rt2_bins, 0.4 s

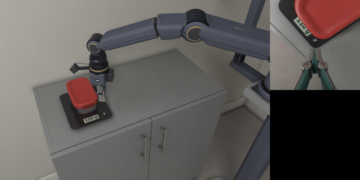R 614 -324 110, 0 -1 -100, -58 -82 0, 0. Camera 796 318 710, -34 -68 -65, -90 44 0

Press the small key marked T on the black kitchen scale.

0 104 144 176 128 128 128 147
